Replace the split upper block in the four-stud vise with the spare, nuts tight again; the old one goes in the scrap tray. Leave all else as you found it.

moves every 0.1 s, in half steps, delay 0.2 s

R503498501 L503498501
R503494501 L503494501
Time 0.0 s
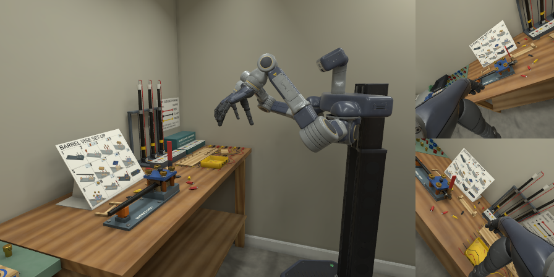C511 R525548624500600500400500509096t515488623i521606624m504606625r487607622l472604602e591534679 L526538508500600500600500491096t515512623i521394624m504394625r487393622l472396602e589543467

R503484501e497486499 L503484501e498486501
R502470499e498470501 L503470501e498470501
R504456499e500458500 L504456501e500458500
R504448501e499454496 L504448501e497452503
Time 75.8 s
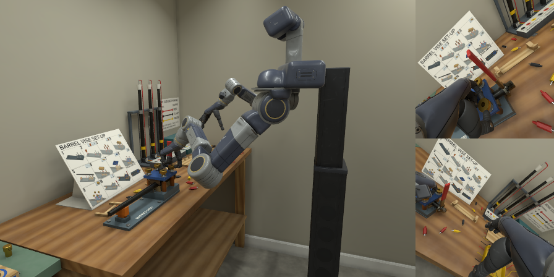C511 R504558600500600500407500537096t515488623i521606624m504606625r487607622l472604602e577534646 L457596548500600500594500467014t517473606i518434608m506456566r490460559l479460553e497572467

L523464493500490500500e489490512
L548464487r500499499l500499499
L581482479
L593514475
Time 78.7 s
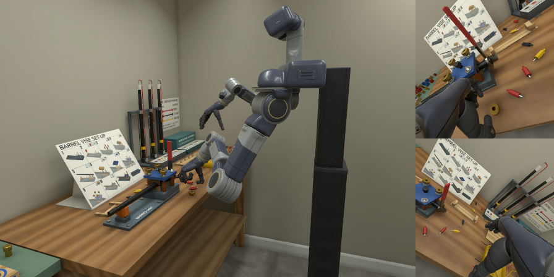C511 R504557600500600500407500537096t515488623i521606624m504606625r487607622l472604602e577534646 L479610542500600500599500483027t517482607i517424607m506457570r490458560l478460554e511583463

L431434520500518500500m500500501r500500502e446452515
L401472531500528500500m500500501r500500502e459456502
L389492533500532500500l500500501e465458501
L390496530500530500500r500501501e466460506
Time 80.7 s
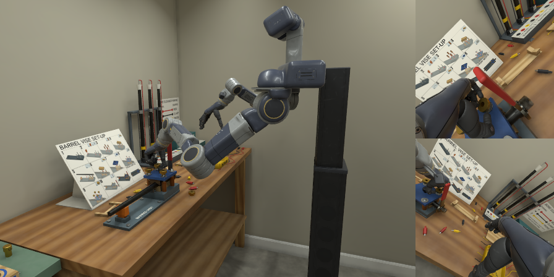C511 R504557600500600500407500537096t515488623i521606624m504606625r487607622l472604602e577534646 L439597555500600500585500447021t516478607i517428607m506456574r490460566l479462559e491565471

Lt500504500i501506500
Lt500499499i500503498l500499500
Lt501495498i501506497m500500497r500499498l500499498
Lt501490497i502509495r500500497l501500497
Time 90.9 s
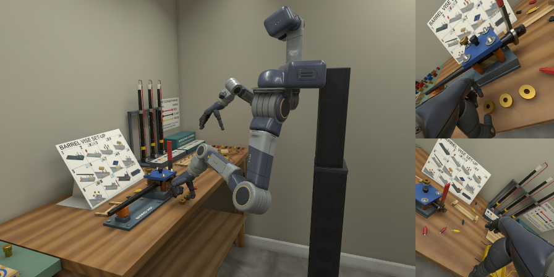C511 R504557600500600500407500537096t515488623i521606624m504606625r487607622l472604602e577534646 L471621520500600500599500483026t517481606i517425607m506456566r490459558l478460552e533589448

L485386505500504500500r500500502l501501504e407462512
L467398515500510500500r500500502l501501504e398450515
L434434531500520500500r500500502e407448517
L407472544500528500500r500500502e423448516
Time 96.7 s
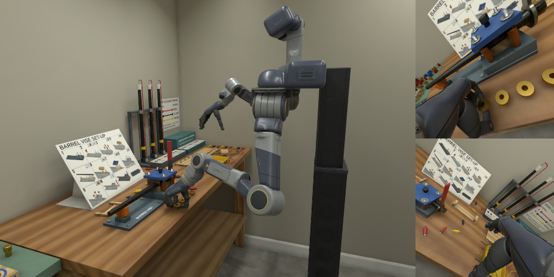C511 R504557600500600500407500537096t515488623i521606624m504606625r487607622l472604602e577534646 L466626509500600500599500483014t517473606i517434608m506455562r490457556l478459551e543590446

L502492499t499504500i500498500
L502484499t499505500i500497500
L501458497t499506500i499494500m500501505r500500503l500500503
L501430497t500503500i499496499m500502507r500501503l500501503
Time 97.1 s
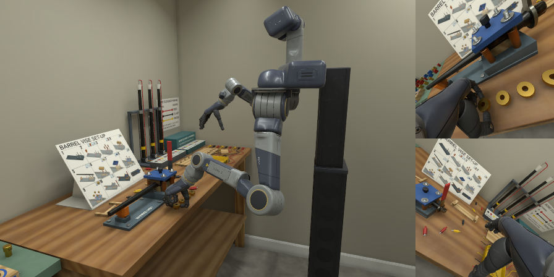C511 R504557600500600500407500537096t515488623i521606624m504606625r487607622l472604602e577534646 L466625509500600500599500483018t516476606i517431608m506455562r490457556l478459551e543590446

L501406497m500502507r500502507l501502506
L501392497m500500506r500501504l500501504e429482501
L495388506m500500505l500500503e401468491
L487396519500502500500r500500502l500500502e384456499
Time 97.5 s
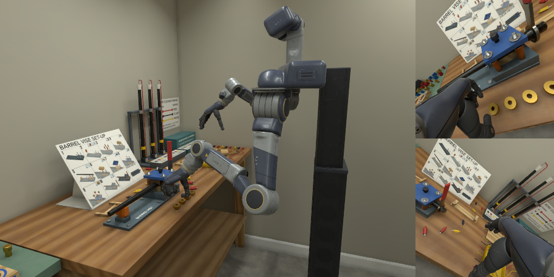C511 R504557600500600500407500537096t515488623i521606624m504606625r487607622l472604602e577534646 L466611509500600500599500483025t516481606i516426608m506457569r490459560l478460554e538590448

L469430549500510500500e386452517
L450464581500516500500r500500502e396450535
L443484593500516500500r500500502l501500501e411454545
L445494591500516500500e430460549
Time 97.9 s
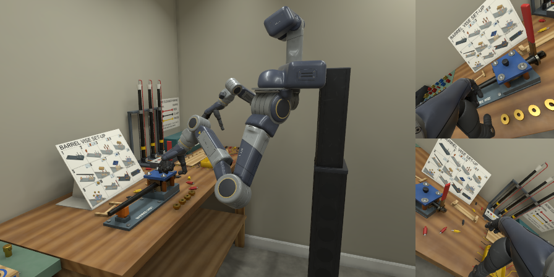C511 R504557600500600500407500537096t515488623i521606624m504606625r487607622l472604602e577534646 L462590514500600500598500480024t516480606i516426607m506457574r490459564l478460558e515581449

L452498580503514501500e445466546
L459500569503512501500l500500501
L467506554501510502500
L475512539501508502500
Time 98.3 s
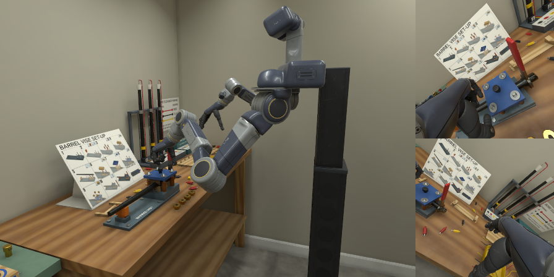C511 R504558600500600500407500537096t515488623i521606624m504606625r487607622l472604602e577534646 L452588532501600499595499470024t516480606i516426607m506457574r490459565l479460559e499572459

L485518519
L495522504
L501516497
hold
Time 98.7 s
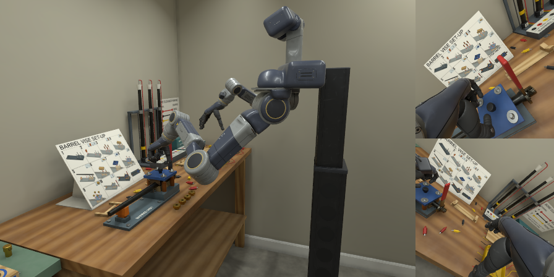C511 R504558600500600500407500537096t515488623i521606624m504606625r487607622l472604602e577534646 L445589543501600500593499463024t516480606i516426607m506457574r490459565l479460560e495569466

L501500497
hold
hold
hold
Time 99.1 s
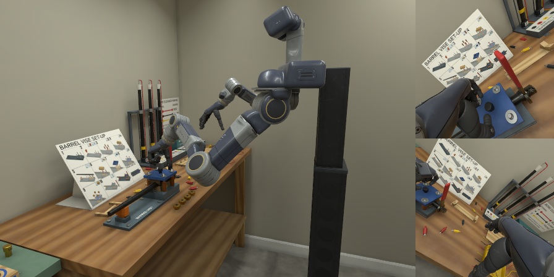C511 R504557600500600500407500537096t515488623i521606624m504606625r487607622l472604602e577534646 L445592544500600500593500463024t516480606i516426607m506457574r490459565l478460560e496570465

hold
Ri501500500r500492501l500499501
Ri502500500m501500500r500462496l502480507
Rm502500500r502437471l505448498
Ri502500500m502500500r502447450l507438471
Rr502475452l505460452
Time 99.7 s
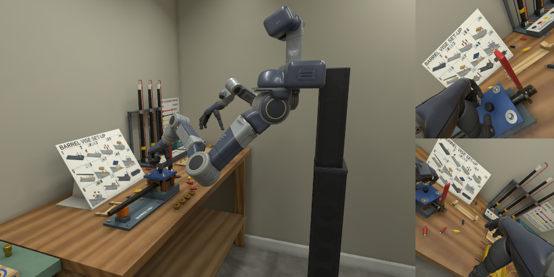C511 R504557600500600500407500537096t515488623i522605624m505606625r487580621l473591608e577534646 L445592544500600500593500463024t516480606i516426607m506457574r490459565l478460560e496570465

Rr501496474l502487464
Rl500500483
Rr500500498
Rr500500498l500501497 L500508500i500501500
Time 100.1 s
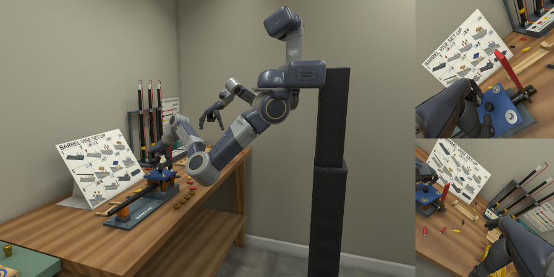C511 R504557600500600500407500537096t515488623i524605624m506606625r490540569l479538565e577534646 L445592544500600500593500463024t516480606i516426607m506457574r490459565l478460560e496570465

L499524504500502500500t501496499i501505499m500500499r500500499l500500499
L500534506t500499500i500501500m500499500r500501500l500501500
L501534504t501495499i501505499m500500498r500500499l501500499
L502528499t500500501i500499501m500500501r500500501l501500500
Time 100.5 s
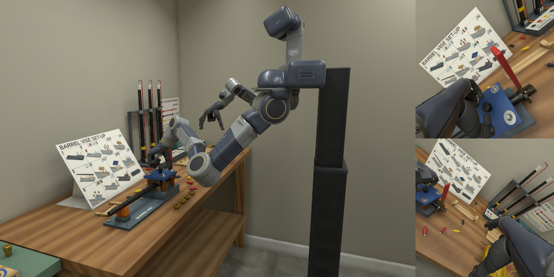C511 R504557600500600500407500537096t515488623i524605624m506606625r490540566l478539560e577534646 L444596544500600500593500463021t516479606i517429607m506457574r490459565l478461559e496571465

L501520497r500500501
L503516497l500500501
Lt500501500
Lm499500505
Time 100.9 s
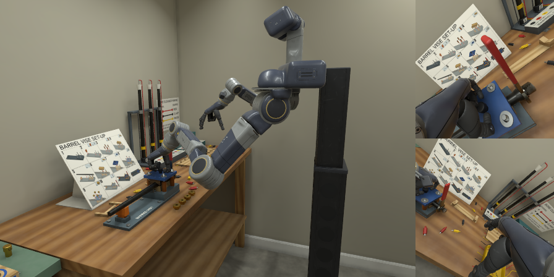C511 R504557600500600500407500537096t515488623i524605624m506606625r490540566l478539560e577534646 L444600545499600500593501462021t517478607i517429608m507457570r490460566l479461559e498573466

Lm499500506
Lm500500507
Lt501495500i501505500m500500505
L506514498
Li500505500
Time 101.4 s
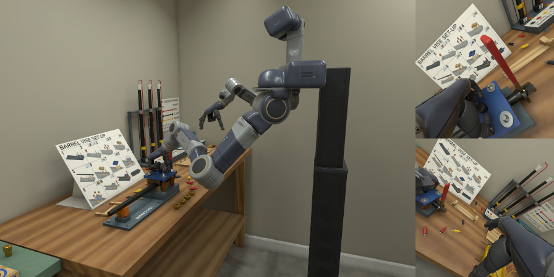C511 R504558600500600500407500537096t515488623i524605624m506606625r490540566l478539560e577534646 L444600545499600500593501462021t517478607i517428608m506457570r490460566l479461560e498573466

Lt500502500i500505500
Li500505500
Li501505500
Li501505500
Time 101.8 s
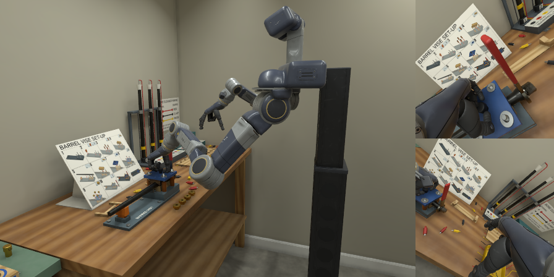C511 R504557600500600500407500537096t515488623i524605624m506606625r490540566l478539560e577534646 L444600545499600500593501462016t517476607i517434608m506457570r490460566l479461560e498573466

Li501505500
L506514498i500505500
Li500505500
Li501505500
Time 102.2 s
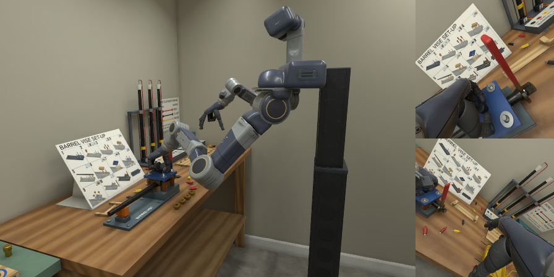C511 R504557600500600500407500537096t515488623i524605624m506606625r490540566l478539560e577534646 L444600545499600500593501462014t517478607i519441608m506457570r490460566l479461560e498573466

Lt500497499i501502499
Lt501489496i502508494m500499503r500500498l500500498
Lt502481493i503515488m500499500r500500497
Lt502478490i504519485m500499498l501500497
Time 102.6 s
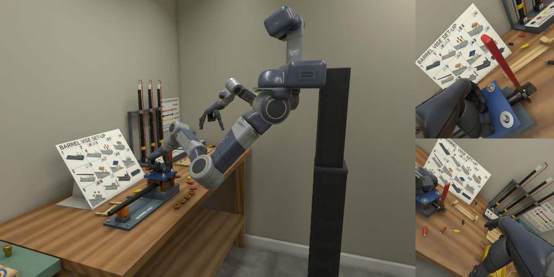C511 R504557600500600500407500537096t515488623i524605624m506606625r490540566l478539560e577534646 L444600545499600500593501462012t517477607i519444609m506457569r490460566l479461560e498573466

Lm500500498r500500497
Li504518487m500500499r500500497l501499497
Lt500483490m500500498r500500497
Lr500500497l500500498
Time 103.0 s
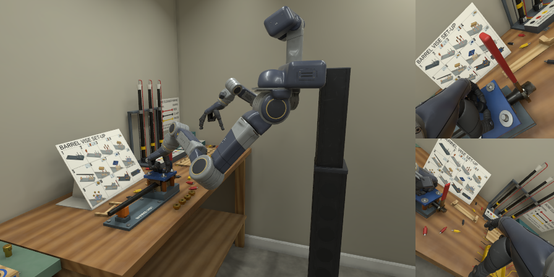C511 R504557600500600500407500537096t515488623i524605624m506606625r490540566l478539560e577534646 L444600545500600500593500462006t519471607i519445607m506454566r490460563l479461557e498573466

Lr500500497l500500498
Lm500501499l500500498
Rt500508501i500489501m500492500 L503508497e497496497
Rt500512501i500485501m500488500 L503504497r500499498l500499498
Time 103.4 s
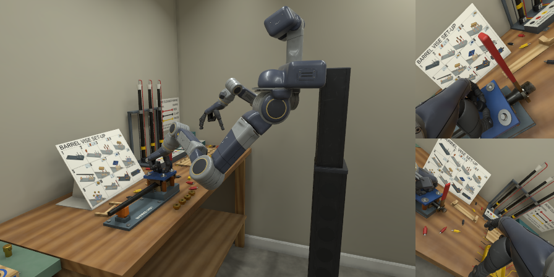C511 R504557600500600500407500537096t515488623i524605624m506606625r490540566l478539560e577534646 L444600545499600500593501462005t518468607i519444608m506454564r490460559l479460554e499573466

Rt500512501i500487500m500488500 L503502497501498502500
Rt500511500i500496500m500489500 L503498497501498504500
Rt500506500i500497500m500495500 L503494497504500505500i505521485r499498499l500499499
Rt500504500m500495500 L503492497504500505500
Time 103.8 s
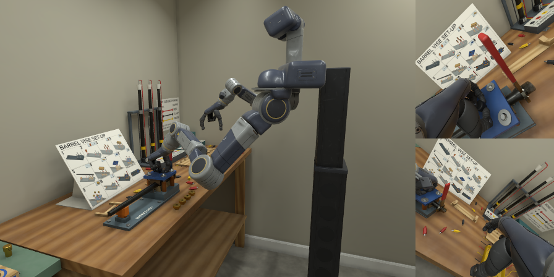C511 R504558600500600500407500537082t515497624i524592626m506597625r490540566l478539560e577534646 L444600545499600500593501462004t518468607i519443608m506455563r490459557l479459552e498573465

Rt500508500i500494500m500497500r500500499l501500499 L503488495502500506500i505522483
Rt500501500i500499500m500498500r500501500l501500500 L503482497
L503478497
Rr500500501 L502476499
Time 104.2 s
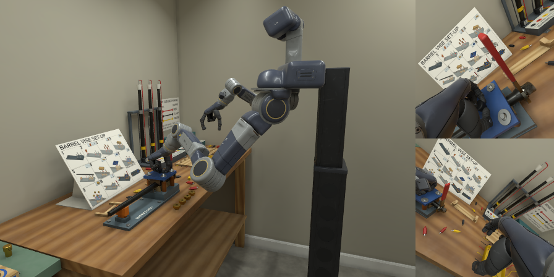C511 R504558600500600500407500537066t515507624i524587625m506588625r490540566l478539560e577534646 L444600545495600502592506462004t518468607i518443609m506455563r490458556l478458551e500574464

L501476497
L501468497
L502468499
L504470499
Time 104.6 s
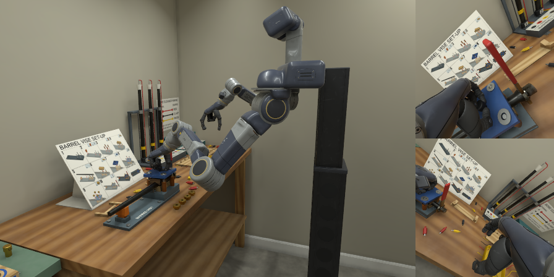C511 R504557600500600500407500537066t515506624i524587625m506587625r490540566l479539560e577534646 L444597545494600502592506462004t518468607i519443609m506455563r490457556l478458551e499574464

L504474499
L501474497
L503476497
L503480497t499487490i505522482
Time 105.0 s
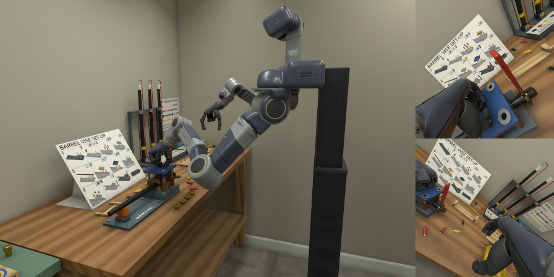C511 R504557600500600500407500537066t515506624i524587625m506587625r490540566l479539560e577534646 L444593545494600502592506462004t518468607i519444609m506455563r490457556l478458551e497572464

L500478492
L497474484
L494474473e497492482
L492478463e502496474
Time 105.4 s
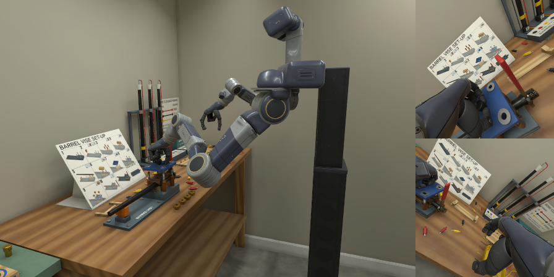C511 R504558600500600500407500537066t515506624i524587625m506587625r490540566l479539560e577534646 L444589544494600502592506462004t518468607i519444609m506455563r490457556l478458551e496571464

L489482453e507498470
L485488446e513502467
R497498482502500499500 L482492436e516504464
R486498454506500498500 L480494431e517504461
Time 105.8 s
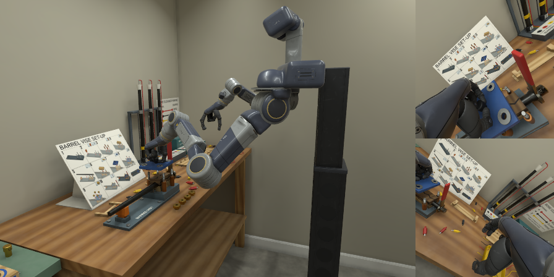C511 R504557600500600500407500537066t515506624i524587625m506587625r490540566l479539560e577534646 L441586537494600502592506462004t518468607i519443609m506455563r490457556l478458551e497570460

R472498423510500497500 L477492426e518502459
R460500399510500497500e372436452 L475492420e521500460
R456500388511500496500e373406435 L476492415e522500462
R456498388511500496500e379416414 L477490415e522498462
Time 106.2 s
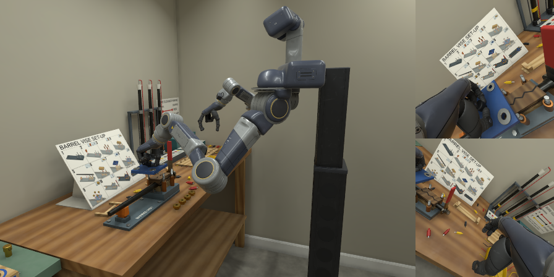C511 R501557594501600503407500537066t515506624i524587625m506587625r490540566l479539560e564530643 L437586524494600502592507462004t518468607i519443609m506455563r490457556l478458551e502572451

R458496387511500496500e390430398 L478490417e520498464
R458498387511500496500e405444385 L477490419e517494467
R453502391511500496500e419470381 L477490421e514492471
R447508397511500496500e431492379 L479490425e511490474
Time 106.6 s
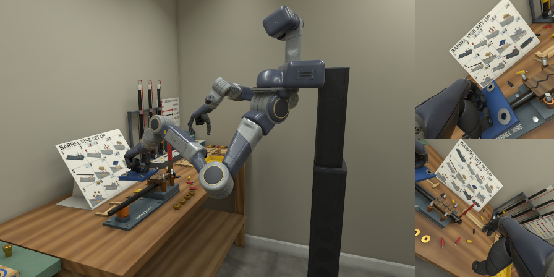C511 R489558567506599513407500537066t515506624i524587625m506587625r490540566l479539560e537512625 L430586504494600503592507462004t518468607i519443609m506455563r490457556l478458551e507572443

R434522418510498497500e451510396 L481490433e509490476
R421542449e468526424 L483490440e506490479
R411556478501500502500e479536446 L486490448t498487490i505521482e503490484
R406562496501500502500e482550455 L489490457e502490487
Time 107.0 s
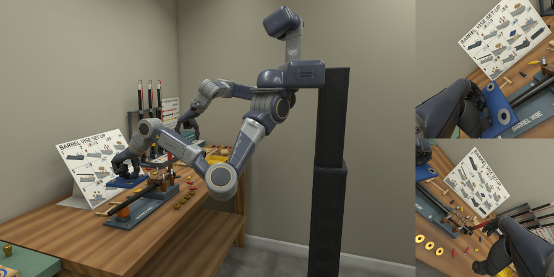C511 R475560546509597521407501537066t515506624i524587625m506587625r490540566l479539560e521508600 L424586487494600503592507462004t518468607i519443609m506455563r490457556l478458551e510571437

R411570503 L491490465e501492489
R420582504 L495490472e500492492
R438588503 L498490482e500494494
R466592504 L501490491e499496496
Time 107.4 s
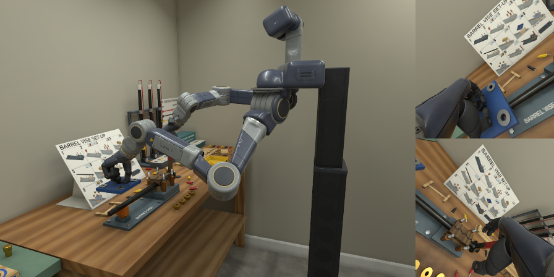C511 R457572543510597522407501538066t515506624i524587625m506587625r490540566l479539560e517517588 L420586477494600502592506462004t518467607i519443609m506455563r490457556l478458551e511569434

R487588504 Le497496497
R499576504
R504556505
R506538505
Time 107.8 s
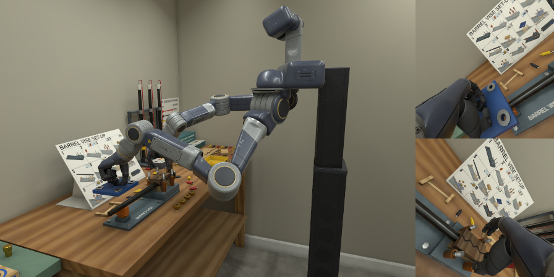C511 R445591543510597523407501538066t515506624i524587625m506587625r490540566l479539560e516528581 L419587473494600503592507462004t518467607i519443609m506455563r490457556l478458551e512569433

R505522503
hold
R504500501
hold
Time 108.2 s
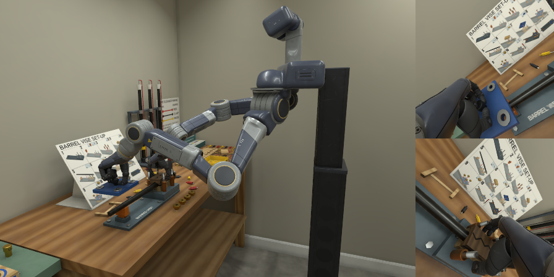C511 R445603543509597522407500537066t515506624i524587625m506587625r490540566l479539560e516533580 L419586474494600502592506462004t518467607i519443609m506455563r490457556l478458551e511569433

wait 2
R505496503
R506496505 L505486503
R506496505 L508486504
hold
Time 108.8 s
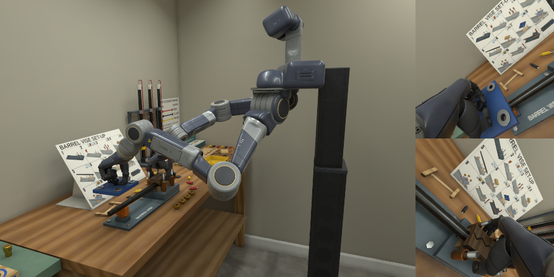C511 R445603543509597522407500537066t515506624i524587625m506587625r490540566l479539560e517534580 L419586474494600502592506462004t518467607i519443609m506455563r490457556l478458551e511569433

hold
hold
Rt500505500i500495500m500495500
Lt498488491
Rt500505500i500495500m500495500
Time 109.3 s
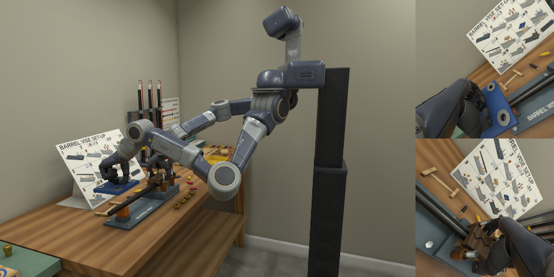C511 R445603543509597522407500537066t515506624i524587625m506587625r490540566l479539560e517533580 L420586474494600502592506462004t518467607i519443609m506455563r490457556l478458551e511568433

Rt500505500i500495500m500495500
Ri500495500m500495500
Rt500504500i500495500m500495500
Rt500504500i499500500m501500500
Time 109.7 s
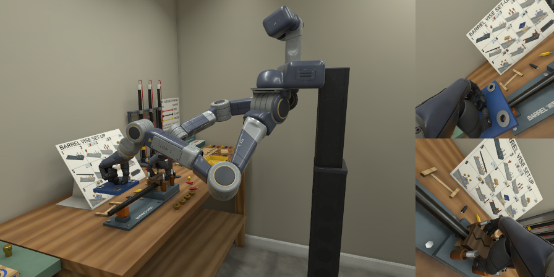C511 R445603543509597522407500537053t515513624i524581625m506581625r490540566l479539560e517533580 L420586474494600502592506462004t517467607i519443609m506455563r490457556l478458551e511569433

Rt500502500i500499500m500499500
Rt501513498i499493499m500493498r500500498l500500498
Rt502523496i499487498m499487497r500500497
R505496503t502528494i499485498m500485496r500500497l501500497
R505490503r500500497
R505484503t502529493i499484497m500485496r500500497l501500497
